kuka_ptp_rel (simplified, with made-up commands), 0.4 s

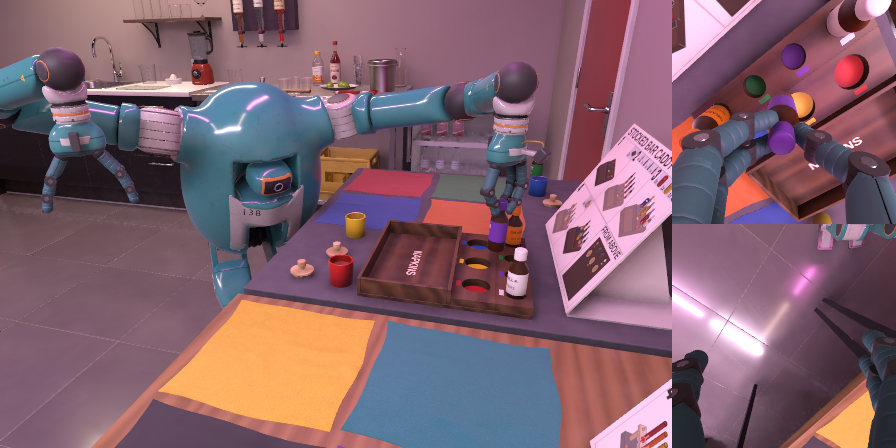R joints 127 119 -74 128 118 -102 -50, 329 -380 192, 0 0 -100, 0 100 0, 126, tips 0 -75 146, 12 74 147, -12 74 147. L joints 109 74 -62 72 -86 104 -53, 594 359 148, 0 -1 -100, 21 -98 1, 10, tips 0 15 145, 12 -13 146, -12 -12 146. Torso joints 377. Base. Camera 1298 -259 485, -86 33 -38, 37 93 -2

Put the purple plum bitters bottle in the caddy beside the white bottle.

L: PTP_REL {A1 1.24, A2 -3.55, A3 -0.64, A4 -5.54, A5 -1.70, A6 0.07, A7 -3.67}
L: GRIP(0.0)
